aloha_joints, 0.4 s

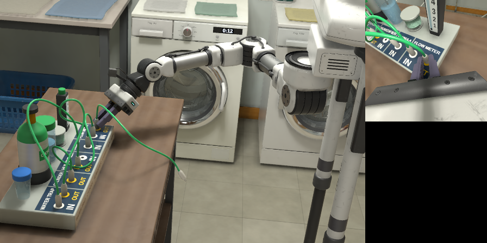R joints 73 89 -94 107 97 -34 -11, 831 -46 909, 60 52 -61, 65 -76 -1, 14. Torso joints 598. Base. Camera 456 1499 1735, 7 -89 -46, -99 -10 5
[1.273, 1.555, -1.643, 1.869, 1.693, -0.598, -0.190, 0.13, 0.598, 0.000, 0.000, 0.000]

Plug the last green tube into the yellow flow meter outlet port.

[1.274, 1.553, -1.644, 1.869, 1.692, -0.599, -0.192, 0.31, 0.598, 0.000, 0.000, 0.000]
